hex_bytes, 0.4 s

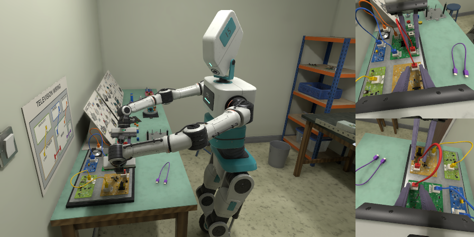R -262 650 1039, 7 83 -56, -99 -2 -16, 33. L -244 639 923, -10 75 66, 99 -1 16, 33. Base. Camera 1565, 1 37 93, 100 -2 0

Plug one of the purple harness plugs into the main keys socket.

7F68096F8800800800BE888982D32C7F67FF818BE8800800800
